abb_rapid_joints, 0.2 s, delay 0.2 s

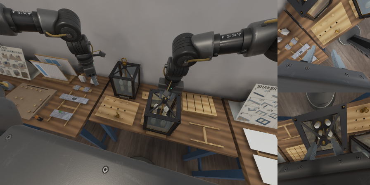R joints 109 5 -113 103 -65 14 7, 478 -45 305, 0 0 -100, -1 100 0, 48. L joints 120 49 -124 113 -73 14 -82, 476 371 340, 0 0 -100, -79 -62 0, 53. Torso joints 929. Base. Head 14 52. Camera 123 19 768, 60 15 -79, 25 -97 0
T_ROB_R: MoveAbsJ [109.0,4.7,-113.2,102.9,-65.0,13.7,6.7], vmax, fine, tool0;
T_ROB_R: g_MoveTo 47.6;
T_ROB_L: MoveAbsJ [119.9,49.1,-124.0,112.8,-73.2,13.7,-81.9], vmax, fine, tool0;
T_ROB_L: g_MoveTo 52.8;
Set_torso [929.2];
Set_base [0.0,0.0,0.0];
Set_head [14.3,52.0];

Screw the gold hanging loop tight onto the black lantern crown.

T_ROB_R: MoveAbsJ [115.7,17.7,-114.7,111.4,-66.1,17.0,1.3], vmax, fine, tool0;
T_ROB_L: MoveAbsJ [107.4,44.7,-123.0,118.3,-66.3,1.8,-30.3], vmax, fine, tool0;
